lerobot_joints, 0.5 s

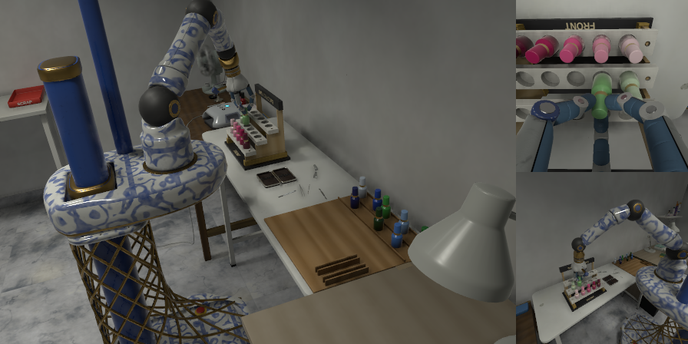R joints -43 48 18 81 -31 50 15, 425 445 175, 19 -1 -98, 50 86 9, 13, tips 0 -17 146, 12 6 145, -13 6 146. Torso joints 580. Base. Camera -36 -1220 778, 25 85 -46, 94 -32 -9
{"j1.pos": -43.1, "j2.pos": 48.4, "j3.pos": 18.3, "j4.pos": 81.2, "j5.pos": -30.5, "j6.pos": 49.8, "j7.pos": 14.7, "grip.pos": 9, "thumb_x.pos": 0.0, "thumb_y.pos": -16.6, "thumb_z.pos": 146.3, "index_x.pos": 11.6, "index_y.pos": 5.6, "index_z.pos": 145.4, "middle_x.pos": -12.9, "middle_y.pos": 6.3, "middle_z.pos": 146.0, "t1.pos": 579.9, "forward.pos": 0.0, "left.pos": 0.0, "turn_left.pos": 0.0}

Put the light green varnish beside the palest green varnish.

{"j1.pos": -44.8, "j2.pos": 50.2, "j3.pos": 17.0, "j4.pos": 79.8, "j5.pos": -31.9, "j6.pos": 50.6, "j7.pos": 15.4, "grip.pos": 0, "thumb_x.pos": 0.0, "thumb_y.pos": -3.3, "thumb_z.pos": 140.0, "index_x.pos": 0.6, "index_y.pos": -4.0, "index_z.pos": 137.6, "middle_x.pos": -0.7, "middle_y.pos": -5.3, "middle_z.pos": 138.0, "t1.pos": 579.9, "forward.pos": 0.0, "left.pos": -0.1, "turn_left.pos": 0.0}
